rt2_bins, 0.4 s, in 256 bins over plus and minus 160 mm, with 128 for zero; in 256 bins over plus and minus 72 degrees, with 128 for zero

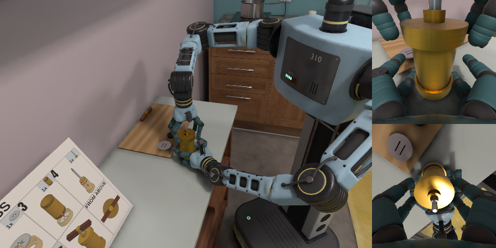R 439 -181 102, -1 1 -100, -100 -1 1, 64, tips 19 -40 131, 19 41 131, -19 41 131, -19 -41 131. L 438 -183 31, 17 -97 -18, -98 -18 0, 95, tips 19 55 131, 19 -56 131, -19 -38 134, -19 38 133. Base. Camera 672 512 694, -26 -76 -60, -93 36 -6

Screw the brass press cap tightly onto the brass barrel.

0 128 128 128 128 127 120 165 128 131 128 128 123 128 128 122 128 128 134 128 128 128 128 128 128 128 37 128 128 128 128 128 128 128 128 128 128 128 128 128 128 128
